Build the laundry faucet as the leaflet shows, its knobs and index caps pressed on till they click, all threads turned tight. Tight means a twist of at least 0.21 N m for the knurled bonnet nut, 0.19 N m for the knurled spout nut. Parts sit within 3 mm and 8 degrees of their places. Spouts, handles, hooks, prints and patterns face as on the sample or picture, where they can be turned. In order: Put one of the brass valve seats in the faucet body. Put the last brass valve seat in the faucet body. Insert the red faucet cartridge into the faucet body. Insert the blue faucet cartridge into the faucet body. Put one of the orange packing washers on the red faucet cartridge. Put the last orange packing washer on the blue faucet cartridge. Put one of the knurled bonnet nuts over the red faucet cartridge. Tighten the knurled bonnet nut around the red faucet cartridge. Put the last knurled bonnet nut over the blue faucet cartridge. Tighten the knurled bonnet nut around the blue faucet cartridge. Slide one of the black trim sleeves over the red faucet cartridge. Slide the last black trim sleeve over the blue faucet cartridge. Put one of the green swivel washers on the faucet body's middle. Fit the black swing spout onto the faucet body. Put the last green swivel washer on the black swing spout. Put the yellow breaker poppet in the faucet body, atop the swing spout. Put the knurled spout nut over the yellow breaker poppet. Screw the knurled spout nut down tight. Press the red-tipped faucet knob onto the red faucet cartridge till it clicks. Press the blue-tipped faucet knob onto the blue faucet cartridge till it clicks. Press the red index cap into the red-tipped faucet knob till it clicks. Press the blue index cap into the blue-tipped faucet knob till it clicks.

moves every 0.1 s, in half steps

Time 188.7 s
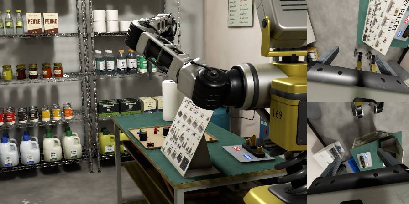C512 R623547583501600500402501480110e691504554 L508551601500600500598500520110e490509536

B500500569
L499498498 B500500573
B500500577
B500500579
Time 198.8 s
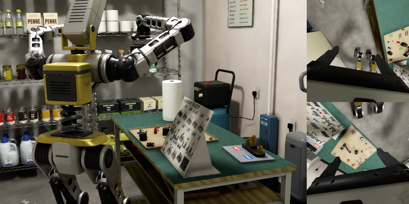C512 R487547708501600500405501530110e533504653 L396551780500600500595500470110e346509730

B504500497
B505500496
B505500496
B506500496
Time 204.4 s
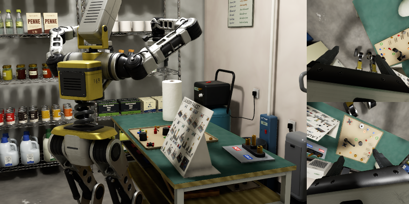C512 R505551730499600499425500566071e541503668 L421551806500600500591500459110e365509763

R495578564498564501460e482502555
R496582566501564502467e483512557
R496586563501564502500e484518559
R498588562499564503500e483522560
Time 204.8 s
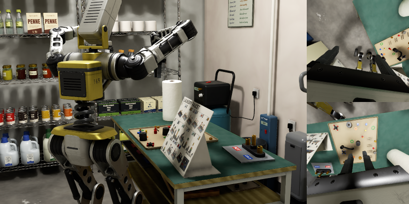C512 R503569744498600499464500593029e537505681 L421551806500600500591500459110e365509763

R500588561501564502500
R499588559501564502500
R500590558501564502500
R502592557501564502500
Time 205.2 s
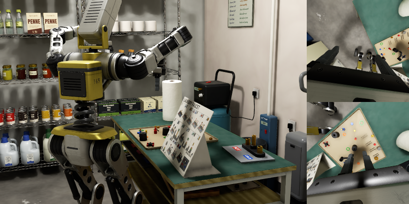C512 R503589757496600500512501599029e533513694 L421551806500600500591500459110e365509763

R502592557501564502500
R503592555503564501500e481560549
R503592552503564501500
R503594552503564501500e477574542
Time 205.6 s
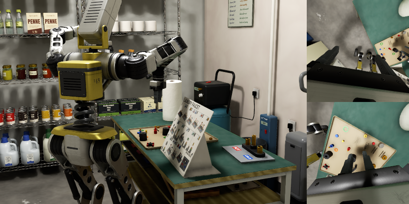C512 R503609769496600502558500582029e527525705 L421551806500600500591500459110e365509763

R504596549503564501500e473578540
R504596545503562501500e469576533
R503586536503556501500
R502574527503546501500
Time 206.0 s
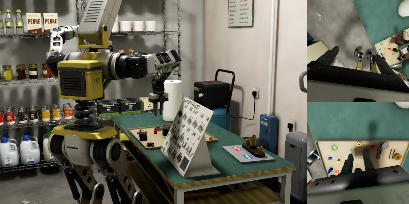C512 R504630778497600505588500547029e520542713 L421551806500600500591500459110e365509763

R503556517503530501500e484552508
R501538506502514499500e491540505
R501522502502506499500
R499512503 L500500500
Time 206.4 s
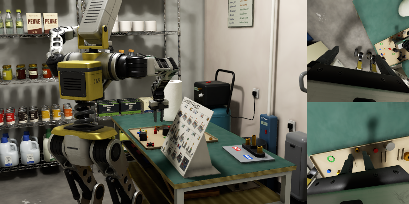C512 R504639781498600507594500533029e517551714 L421551806500600500591500459110e365509763

R500506500500500500500
R500504500
hold
hold
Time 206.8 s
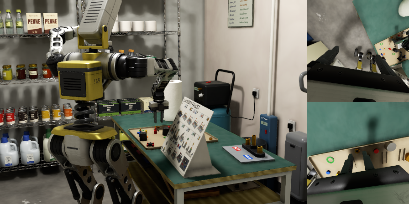C512 R504640781498600507594500533029e517551714 L421551806500600500591500459110e365509763

R500500500
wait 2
R500508500
R498516501
R497524499
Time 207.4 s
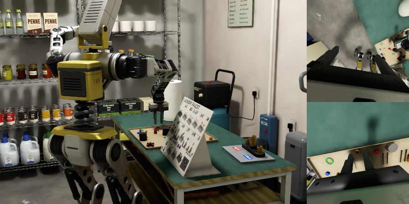C512 R504643781498600507594500533029e516553715 L421551806500600500591500459110e365509763

R497528499
R499526498
R499520498
hold
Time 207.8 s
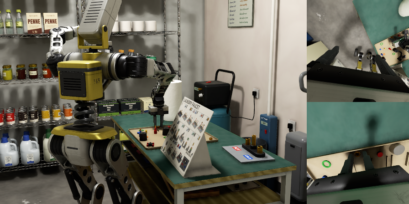C512 R503648780498600507594500533029e515557715 L421551806500600500591500459110e365509763

R498502501
R498500501500500500471
R500500500
hold
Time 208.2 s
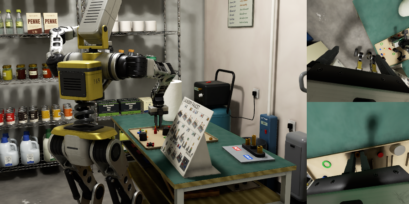C512 R503648781498600507594500533015e514557715 L421551806500600500591500459110e365509763

hold
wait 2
R500486500
R502472499
R510460489500504500500
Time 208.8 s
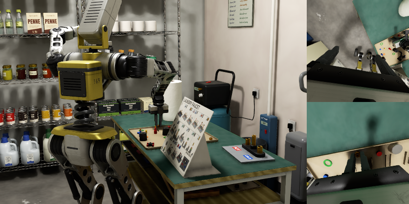C512 R504645781498600507594500533015e516555715 L421551806500600500591500459110e365509763

R523456477500508500500
R545456459500514500500
R560462440498520501500
R569468432498526501500e574466436
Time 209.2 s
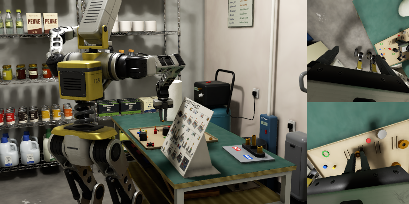C512 R513635772499600507597500523015e528544707 L421551806500600500591500459110e365509763

R571472429498528501500e570474430
R571476429500528500500e565486425
R574480429500528500500e557486421
R576482428500528500500e548484424
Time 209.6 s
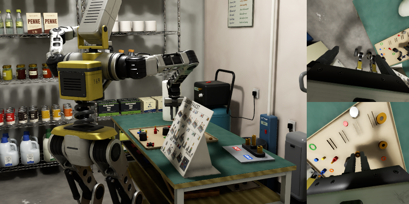C512 R529630756500600508600500502015e543540691 L421551806500600500591500459110e365509763

R575484426498528501500e543492420
R573484427498528501500e539502413
R573486427500526500500
R575488426499526498500
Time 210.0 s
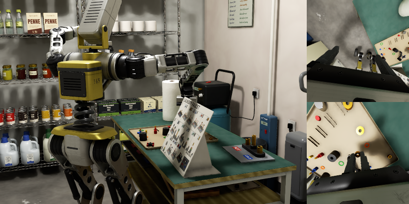C512 R546626740501600507598500481015e552539672 L421551806500600500591500459110e365509763

R575488426497528499500
R575490426498528501500e514510419
R575492426500528500500
R576494425500528500500
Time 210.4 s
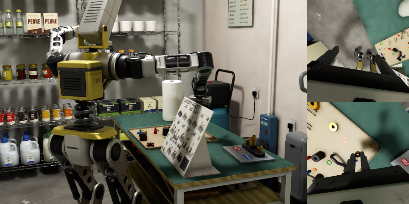C512 R562624724502600506592500460015e555540655 L421551806500600500591500459110e365509763

R576492428500528500500
R575492426499528498500
R575494426499528498500
R575498426500528500500
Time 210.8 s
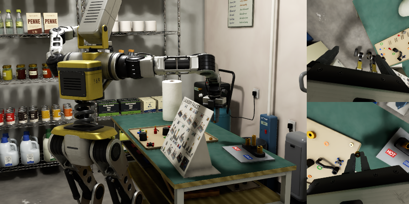C512 R579622708504600506581500441015e555541641 L421551806500600500591500459110e365509763

R575500426500528500500
R575502426499528498500
R575504426499526498500
R575506426500526500500
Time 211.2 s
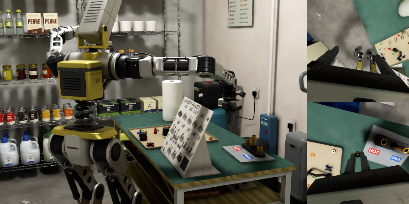C512 R596623692505600505567500426015e554543634 L421551806500600500591500459110e365509763

R571512429500528500500
R563518438499524498500
R551524450499520498500
R533526470500512500500
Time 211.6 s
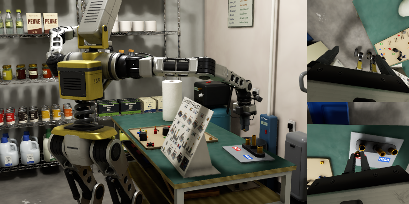C512 R610627678506600504552500414015e554545636 L421551806500600500591500459110e365509763

R515526486500506500500
R504520495
R500512500
R501506502
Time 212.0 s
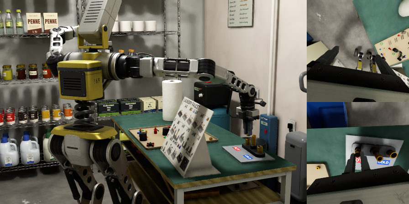C512 R612631677506600503549500413015e554546638 L421551806500600500591500459110e365509763

R500504500
hold
hold
R500500500
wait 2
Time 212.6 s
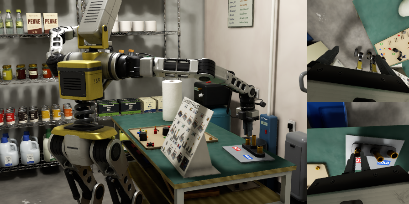C512 R612632677506600503549500413015e554547638 L421551806500600500591500459110e365509763

R499508498e500494504
R499516498
R499516498
R497516499
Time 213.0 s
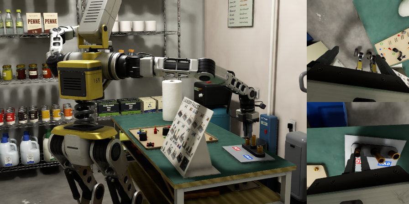C512 R612634676506600503549500413015e554547640 L421551806500600500591500459110e365509763

R498512501
R500508500
hold
hold
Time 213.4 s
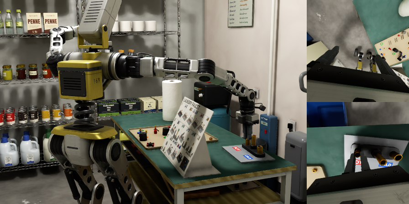C512 R612636676506600503549500413015e554547641 L421551806500600500591500459110e365509763

R500500500
hold
R500500500500500500514
hold
hold
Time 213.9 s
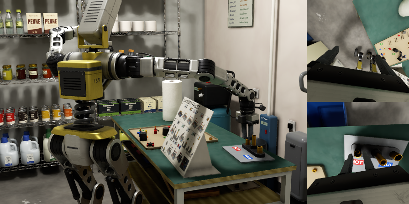C512 R612636676506600504549500413029e554547641 L421551806500600500591500459110e365509763

hold
R500498500
R498488501
R496474505
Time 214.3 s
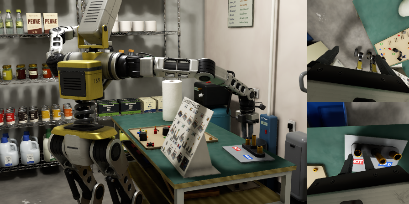C512 R612634677506600504549500413029e554547640 L421551806500600500591500459110e365509763

R483462518
R466458537
R450466556
R438480571
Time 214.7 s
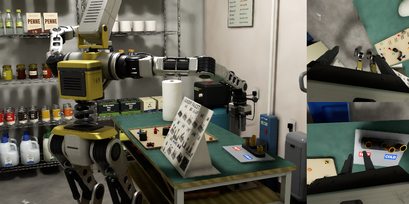C512 R603626686506600503549500413029e554544636 L421551806500600500591500459110e365509763

R432494577
R430504578
R432514577
R432522577
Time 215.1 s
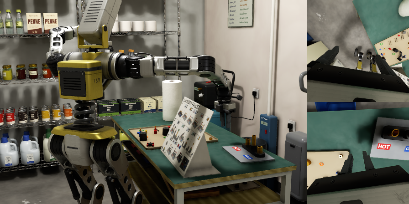C512 R588628703506600503549500413029e555543641 L421551806500600500591500459110e365509763

R434532573
R438540568
R451548553
R465552538
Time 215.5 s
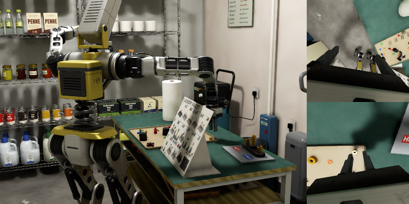C512 R575637716506600503549500413029e555545653 L421551807500600500591500459110e365509763

R482544520
R494532509
R499518503
R500508500
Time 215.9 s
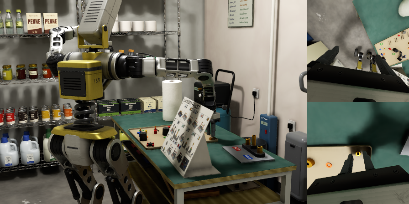C512 R574644718506600503549500413029e555549658 L421551806500600500591500459110e365509763

R500504500
hold
hold
hold
R499506498
